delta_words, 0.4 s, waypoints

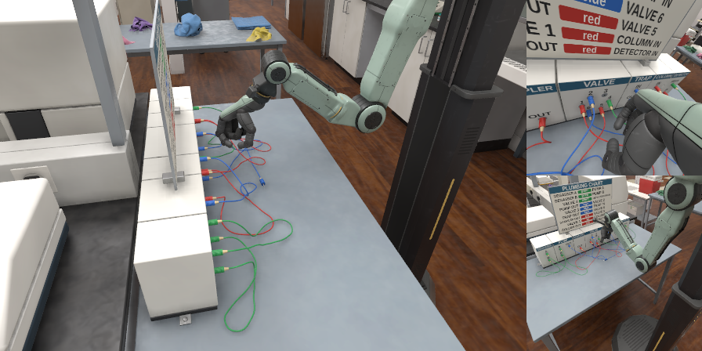R -78 553 904, 1 95 -31, -84 18 51, 9, tips 22 36 129, 23 76 130, 8 52 90, -13 48 79. Base. Camera 680, 0 58 81, 100 0 0

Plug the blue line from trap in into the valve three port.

R right 37 down 31 away 25 tipnear 3 ccw 30 tipleft 3t500500500i500500500m500500500r500500500 B500500500
